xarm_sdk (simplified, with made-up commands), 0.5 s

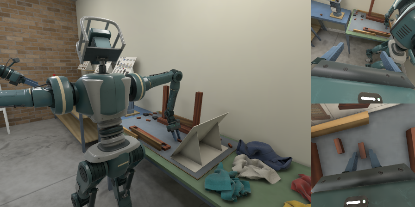R -89 -527 25, -50 -1 -87, -1 100 0, 34. L 362 258 446, -3 -86 -51, -100 4 -1, 110. Base. Camera -813 390 620, 71 -66 -26, -67 -74 3
right.set_servo_cartesian([-88.8, -527.2, 25.1, -179.9, -29.7, -179.2])
right.set_gripper_position(260)
left.set_servo_cartesian([362.2, 258.0, 446.4, -179.4, -59.0, -92.9])
left.set_gripper_position(850)
base.move(0.0, 0.0, 0.0)

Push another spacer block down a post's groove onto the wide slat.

right.set_servo_cartesian([-88.7, -527.2, 25.4, -179.9, -29.7, -179.2])
right.set_gripper_position(0)
left.set_servo_cartesian([362.3, 258.2, 446.2, -179.4, -59.0, -92.9])
base.move(-0.1, 0.0, 0.0)
